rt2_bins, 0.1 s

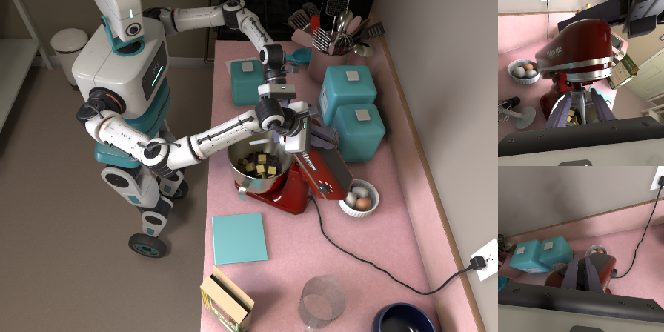R 737 -183 333, 64 37 -67, 12 -91 -39, 14. L 608 -140 260, 33 -73 -59, -57 -65 49, 48. Base. Camera 634 -901 1186, -10 56 -82, 98 22 3

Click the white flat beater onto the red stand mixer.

0 128 128 128 128 128 128 227 128 128 128 128 128 128 160 128 128 128
